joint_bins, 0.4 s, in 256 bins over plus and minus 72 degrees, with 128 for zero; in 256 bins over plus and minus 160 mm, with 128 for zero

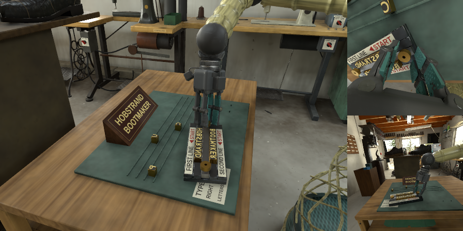R joints 95 26 76 109 -84 -62 -62, 643 105 59, -4 29 -96, -62 -76 -20, 34. Torso joints 497. Base. Camera 585 729 432, 22 -84 -50, -97 -25 0

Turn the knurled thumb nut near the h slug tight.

125 129 130 128 126 126 50 78 131 128 128 128
